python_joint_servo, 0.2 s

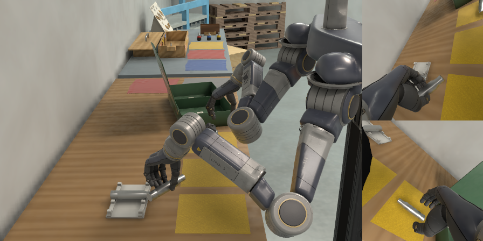R joints -37 56 87 141 -27 -116 -78, 330 -286 952, -1 0 -100, 100 0 -1, 50, tips 15 14 124, 21 79 126, 4 79 125, -12 80 122, -28 81 109. L joints 51 51 -61 99 62 -83 -18, 500 174 933, 0 0 -100, -68 73 0, 20, tips 16 -30 124, 21 -65 125, 5 -65 125, -12 -63 121, -28 -62 109. Torso joints 565. Base. Camera 387 1178 1542, 6 -92 -38, -100 -5 -4
right.servo_j([-0.653, 0.978, 1.522, 2.453, -0.478, -2.017, -1.360])
right.gripper.move(0.050)
right.move_thumb(0.015, 0.014, 0.124)
right.move_index(0.021, 0.079, 0.126)
right.move_middle(0.004, 0.079, 0.125)
right.move_ring(-0.012, 0.080, 0.122)
right.move_little(-0.028, 0.081, 0.109)
left.servo_j([0.894, 0.886, -1.061, 1.732, 1.088, -1.452, -0.312])
left.gripper.move(0.020)
left.move_thumb(0.016, -0.030, 0.124)
left.move_index(0.021, -0.065, 0.125)
left.move_middle(0.005, -0.065, 0.125)
left.move_ring(-0.012, -0.063, 0.121)
left.move_little(-0.028, -0.062, 0.109)
torso.move(0.565)
base.move(0.000, 0.000, 0.000)

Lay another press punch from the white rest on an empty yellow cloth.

right.servo_j([-0.653, 0.978, 1.524, 2.453, -0.477, -2.017, -1.361])
right.move_thumb(0.015, 0.015, 0.124)
right.move_little(-0.027, 0.081, 0.109)
left.servo_j([0.950, 0.831, -1.096, 1.866, 0.971, -1.480, -0.134])
left.gripper.move(0.005)
left.move_thumb(0.018, -0.062, 0.110)
left.move_index(0.020, -0.047, 0.119)
left.move_middle(0.005, -0.055, 0.121)
left.move_ring(-0.013, -0.059, 0.120)
left.move_little(-0.028, -0.063, 0.109)
